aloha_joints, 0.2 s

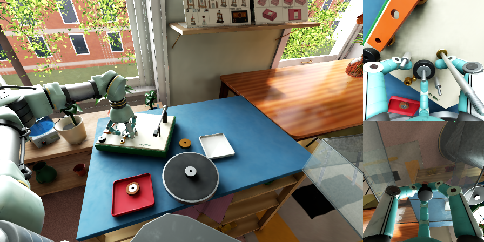R joints 126 59 -94 107 -119 142 86, 398 -333 302, 0 0 -100, 0 100 0, 15, tips 0 -13 144, 14 10 144, -13 10 145. L joints 94 67 -100 89 -120 101 -8, 484 468 50, 0 0 -100, 100 4 0, 50, tips 0 34 134, 28 -17 133, -28 -14 133. Torso joints 250. Base. Head 24 38. Camera 104 35 533, 72 32 -62, 41 -91 0
[1.641, 1.167, -1.741, 1.545, -2.089, 1.761, -0.132, 0.35, 0.000, 0.034, 0.134, 0.028, -0.017, 0.133, -0.028, -0.014, 0.133, 2.204, 1.038, -1.646, 1.867, -2.083, 2.478, 1.503, 0.10, 0.000, -0.013, 0.144, 0.014, 0.010, 0.144, -0.013, 0.010, 0.145, 0.250, 0.000, 0.000, 0.000, 0.418, 0.664]

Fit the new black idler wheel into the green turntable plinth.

[1.677, 1.170, -1.742, 1.547, -2.094, 1.803, -0.154, 0.35, 0.000, 0.034, 0.134, 0.029, -0.017, 0.133, -0.029, -0.014, 0.133, 2.209, 1.036, -1.647, 1.864, -2.083, 2.482, 1.500, 0.29, 0.003, 0.015, 0.124, -0.032, -0.015, 0.082, 0.032, -0.014, 0.091, 0.250, 0.000, 0.000, 0.000, 0.418, 0.664]
